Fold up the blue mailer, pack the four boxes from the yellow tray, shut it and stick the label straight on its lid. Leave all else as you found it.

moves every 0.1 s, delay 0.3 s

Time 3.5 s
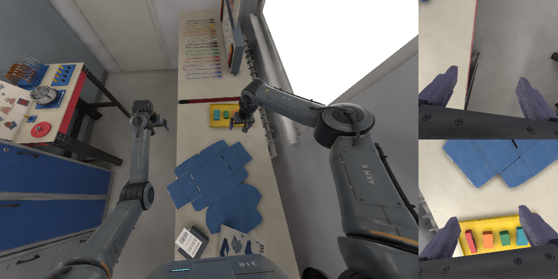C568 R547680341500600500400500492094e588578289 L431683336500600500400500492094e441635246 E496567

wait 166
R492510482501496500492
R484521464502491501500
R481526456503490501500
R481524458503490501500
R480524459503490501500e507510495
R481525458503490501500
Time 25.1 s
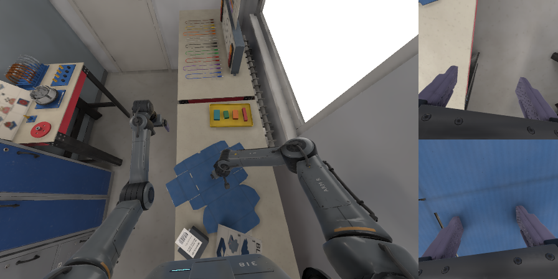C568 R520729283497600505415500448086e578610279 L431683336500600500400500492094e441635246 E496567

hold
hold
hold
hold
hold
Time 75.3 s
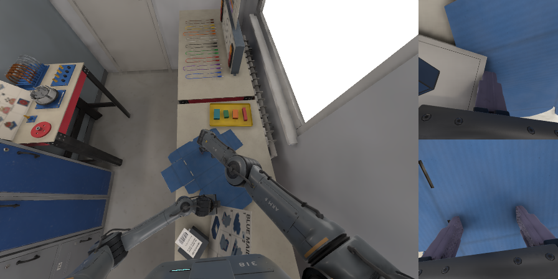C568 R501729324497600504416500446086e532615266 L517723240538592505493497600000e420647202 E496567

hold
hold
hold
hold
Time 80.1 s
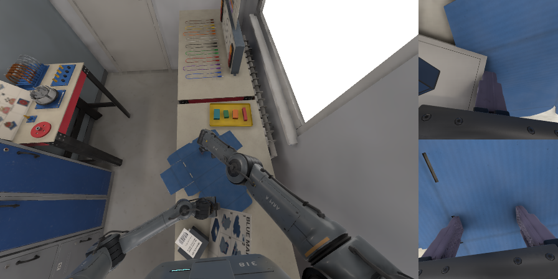C568 R501729324497600504416500446086e533614267 L517723237538592505493497600000e418646201 E496567

hold
L500500498
hold
hold
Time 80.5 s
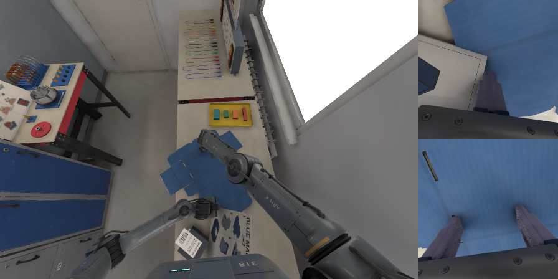C568 R501729324497600504416500446086e533614267 L517723237538592505493497600000e418646201 E496567

L499500498
hold
hold
hold
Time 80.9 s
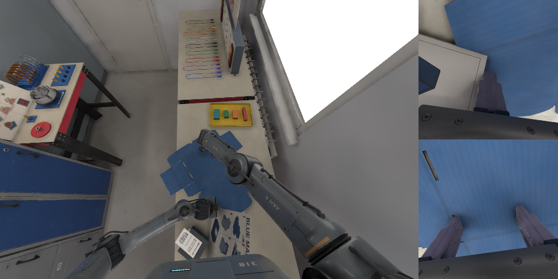C568 R501729324497600504416500446086e533614267 L517723237538592505493497600000e418646201 E496567

L500500498
hold
hold
hold
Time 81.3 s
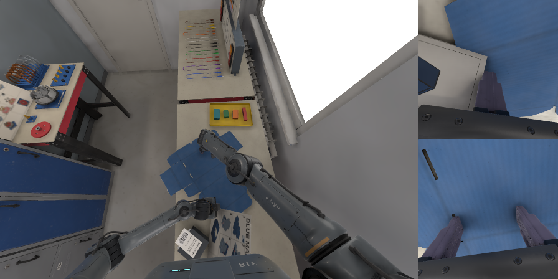C568 R501729324497600504416500446086e533614267 L517723236538592505493497600000e418646201 E496567

hold
L500500498
hold
hold
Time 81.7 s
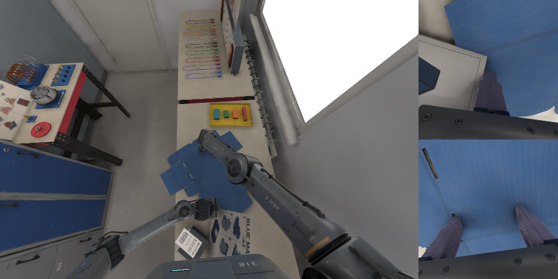C568 R501729324497600504416500446086e533614267 L517723236538592505493497600000e418646200 E496567

L499501498
hold
hold
hold
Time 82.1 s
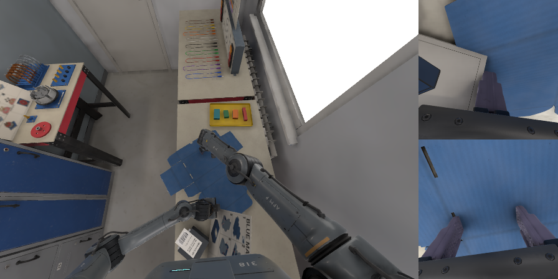C568 R501729324497600504416500446086e533614267 L517723236538592505493497600000e418646200 E496567

L500500499
hold
hold
hold
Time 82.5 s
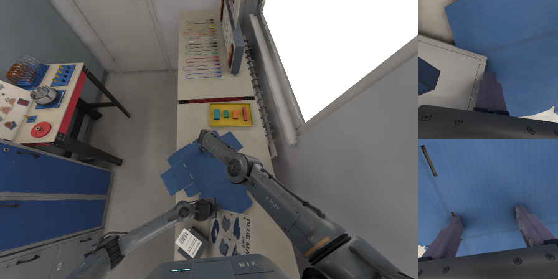C568 R501729324497600504416500446086e533614267 L517723235538592505493497600000e417646200 E496567

hold
hold
hold
hold
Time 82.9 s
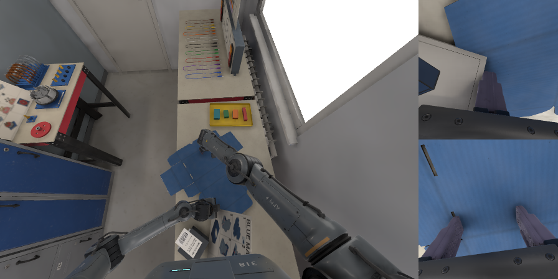C568 R501729324497600504416500446086e533614267 L517723235538592505493497600000e417646200 E496567

hold
hold
hold
hold
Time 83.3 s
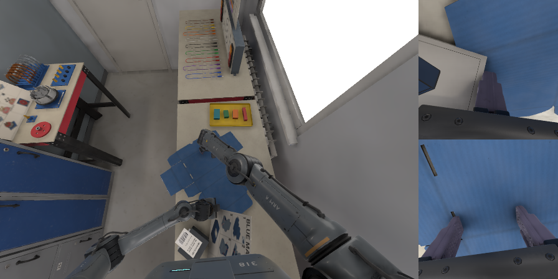C568 R501729324497600504416500446086e533614267 L517723235538592505493497600000e418646200 E496567

hold
hold
hold
hold
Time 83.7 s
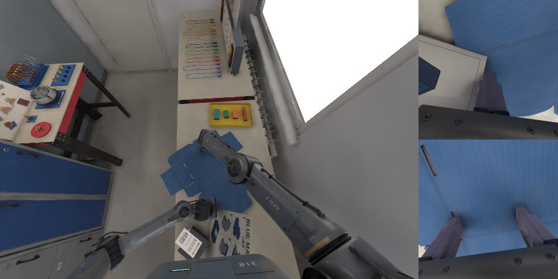C568 R501729324497600504416500446086e533614267 L517723235538592505493497600000e418646200 E496567

hold
hold
hold
hold
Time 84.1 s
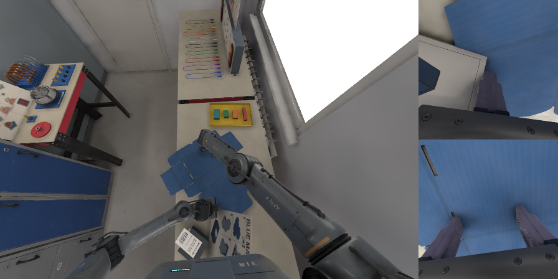C568 R501729324497600504416500446086e533614267 L517723235538592505493497600000e418646200 E496567

hold
hold
hold
hold
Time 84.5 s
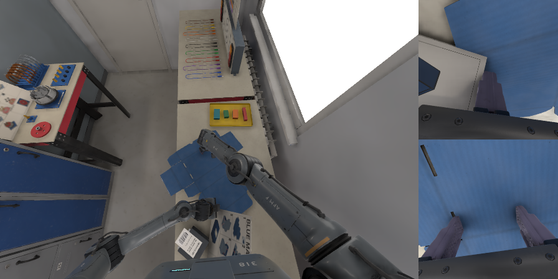C568 R501729324497600504416500446086e533614267 L517723235538592505493497600000e418646200 E496567

hold
hold
hold
hold
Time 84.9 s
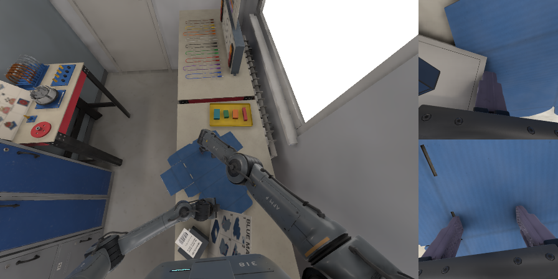C568 R501729324497600504416500446086e533614267 L517723236538592505493497600000e417646200 E496567

hold
hold
hold
hold
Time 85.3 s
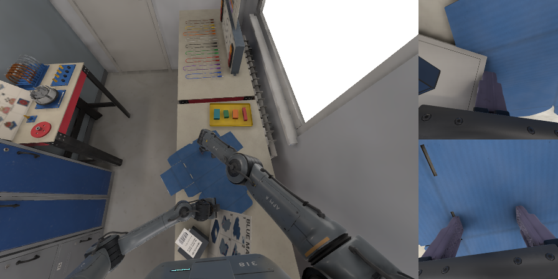C568 R501729324497600504416500446086e533614267 L517723235538592505493497600000e418646200 E496567

hold
hold
hold
hold
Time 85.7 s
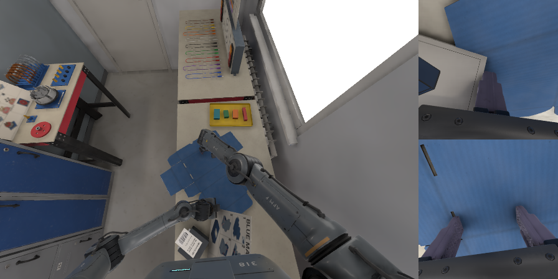C568 R501729324497600504416500446086e533614267 L517723235538592505493497600000e418646200 E496567

hold
hold
hold
hold
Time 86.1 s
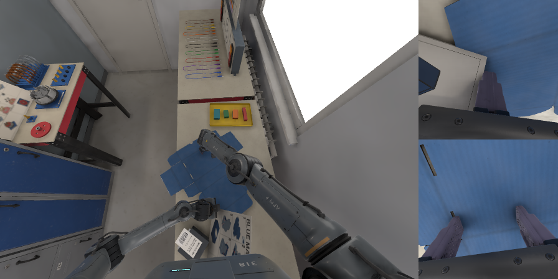C568 R501729324497600504416500446086e533614267 L517723236538592505493497600000e418646200 E496567

hold
hold
hold
hold
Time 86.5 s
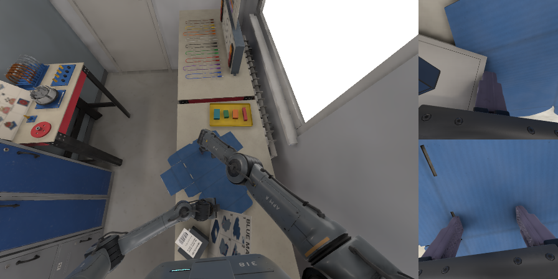C568 R501729324497600504416500446086e533614267 L517723236538592505493497600000e418646200 E496567

hold
hold
hold
hold
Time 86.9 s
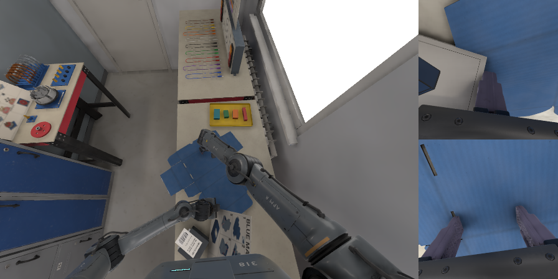C568 R501729324497600504416500446086e533614267 L517723236538592505493497600000e418646200 E496567

hold
hold
hold
hold
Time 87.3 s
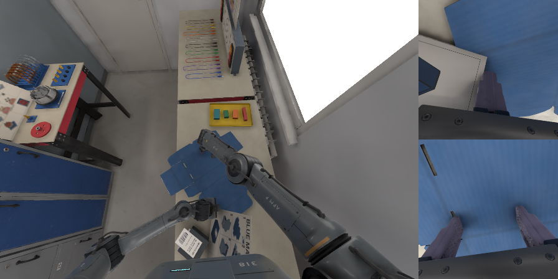C568 R501729324497600504416500446086e533614267 L517723235538592505493497600000e418646200 E496567

hold
hold
hold
hold
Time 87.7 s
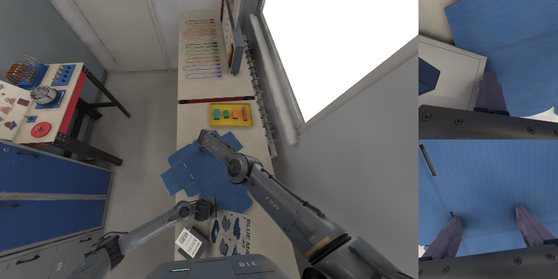C568 R501729324497600504416500446086e533614267 L517723236538592505493497600000e418646200 E496567

hold
hold
hold
hold
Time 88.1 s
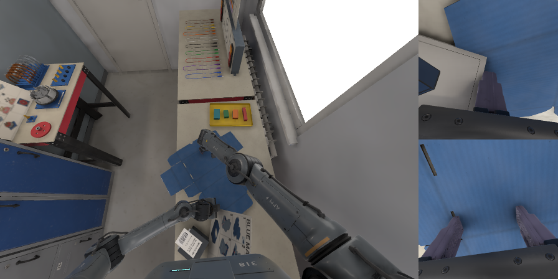C568 R501729324497600504416500446086e533614267 L517723235538592505493497600000e418646200 E496567

hold
hold
hold
hold
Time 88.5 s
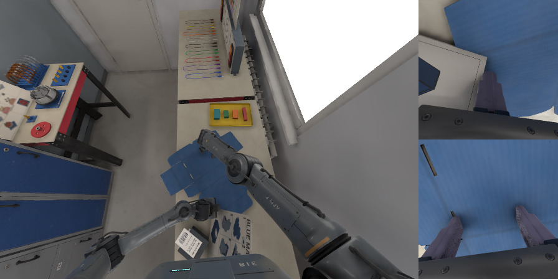C568 R501729324497600504416500446086e533614267 L517723235538592505493497600000e418646200 E496567

hold
hold
hold
hold
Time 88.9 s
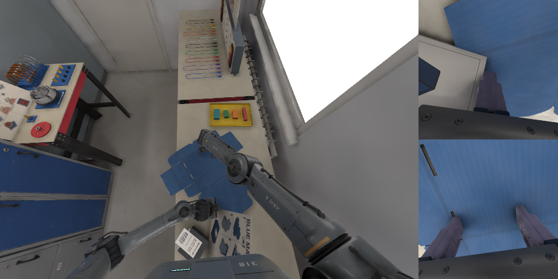C568 R501729324497600504416500446086e533614267 L517723235538592505493497600000e418646200 E496567

hold
hold
hold
hold
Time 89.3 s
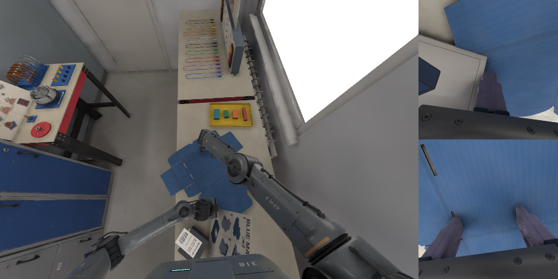C568 R501729324497600504416500446086e533614267 L517723235538592505493497600000e418646200 E496567

hold
hold
L501494509
L502489517500498500540
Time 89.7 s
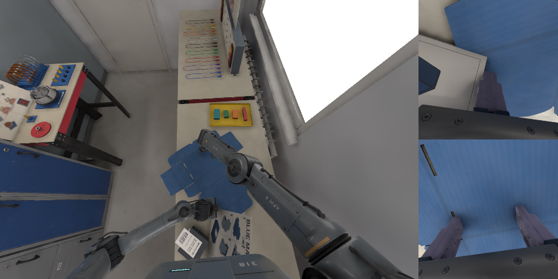C568 R501729324497600504416500446086e533614267 L517723235538592505493497600000e418646200 E496567

L500490518499492500540
L498495512498487501540
L496497509497484501540
L495498509497482501540
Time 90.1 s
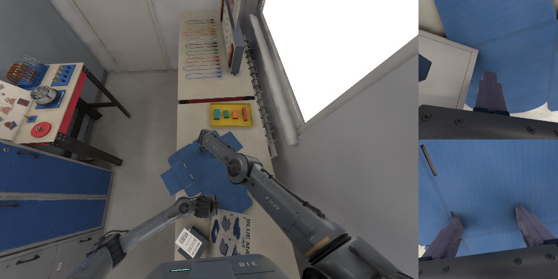C568 R501729324497600504416500446086e533614267 L517720240538592506490497600000e419646201 E496567

L495499509498481501540
L495499508498482500540
L495498508497482500540
L494499508497481501532
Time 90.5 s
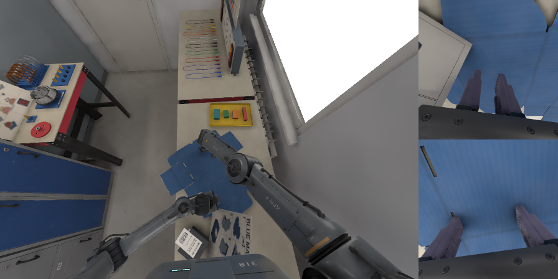C568 R501729324497600504416500446086e533614267 L515719245535593511466501594032e420647198 E496567

L496499508498481501500
L495498508498482501500
L495498507497482501500
L494499508497481501500
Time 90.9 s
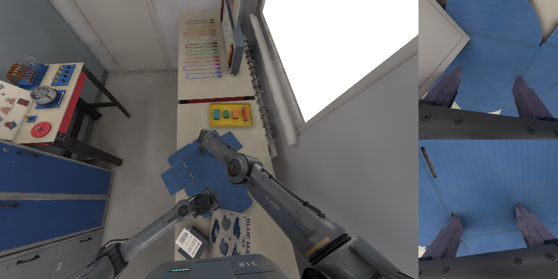C568 R501729324497600504416500446086e533614267 L513718248530594517441505580085e421647194 E496567

L494499508498481501500
L494499508498482501500
L495499507497482501500
L495498507497482500500
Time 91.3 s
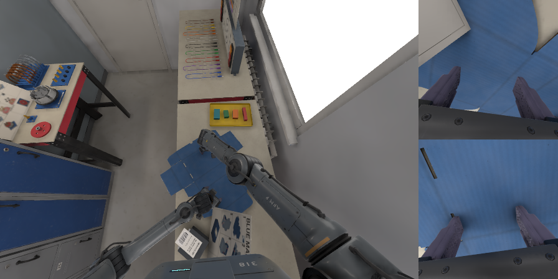C568 R501729324497600504416500446086e533614267 L510717252524595520420507560085e423648192 E496567

L494498507498482500500
L494499508498481501500
L495499508497481501500
L495498507497482501500
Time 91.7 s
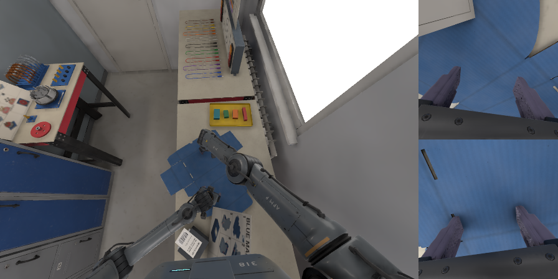C568 R501729324497600504416500446086e533613267 L508717255517596522407509535085e426648191 E496567

L494498506497482501500
L494499507498482501500
R503498498e508496507 L496499506498485501500
R505494495e518490517 L496499505498488501500
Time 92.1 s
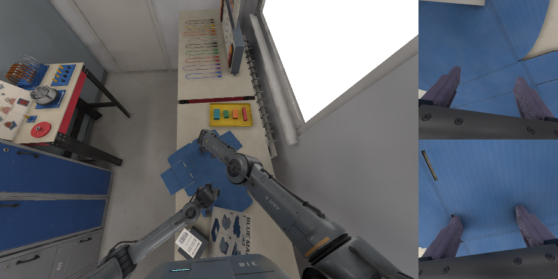C568 R501729324497600504416500446086e533614267 L505716258510597522401508507085e428649192 E496567

R506490495500500500460e529487522 L497499504498488500500
R509486494500500500460 L496499505498486500500
R513483493500500501460 L495499506498484501500
R527484493500499502500 L496498507498482501500
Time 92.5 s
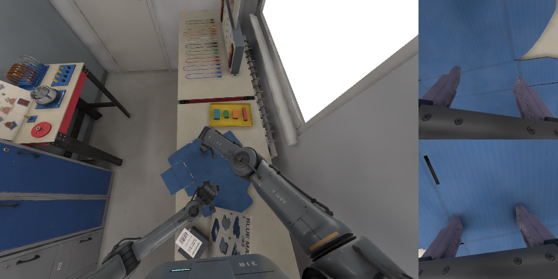C568 R502728322497600504416500446086e537612271 L503716261504598520401507485085e431650194 E496567

R541488491500499502460 L495499507497482501500
R549490489500499503460 L495501508497483501500
R549490489500498504460e561483505 L494504511497486501500
R548492490500498503460e554483500 L491511517496491500500
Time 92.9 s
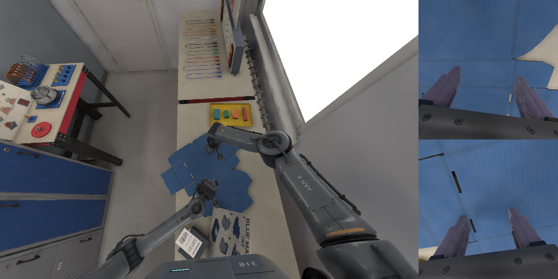C568 R512721320496600505416499445056e557604282 L501715263499599517409506460085e433650197 E496567

R547494490500499502460e549487495 L489518523495496500500
R546502493499499502500e540492492 L490522521495499500500
R543510499498499501500 L493521517497500500500
R540516501498500499500 L495518510498500500500
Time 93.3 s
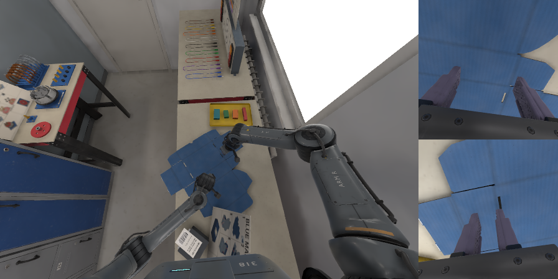C568 R533717315491599506418496443019e583597284 L498719270496599510417502444085e440651198 E496567

R537518502498500499500 L497514503
R526513501 L499510500
R510505501 L500507500
R500501500500500499500
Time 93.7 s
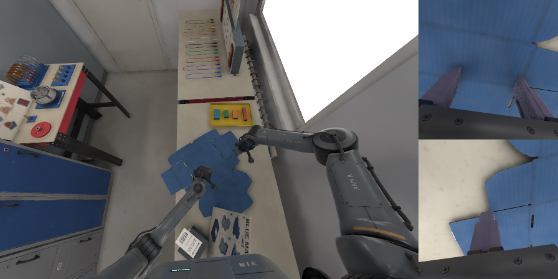C568 R552722315491600504418495443000e596596281 L495727276496600505418499443085e448651200 E496567

L499503500
hold
hold
hold
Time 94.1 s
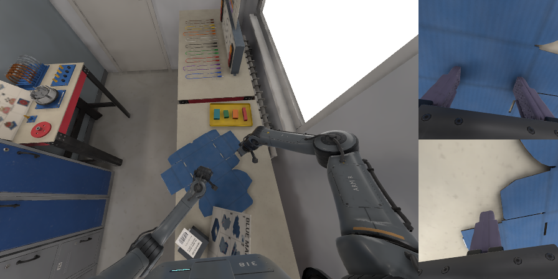C568 R556724315492600503418495443000e598598280 L495729276496600506417500444085e450651200 E496567

R500500500
hold
hold
R500499500
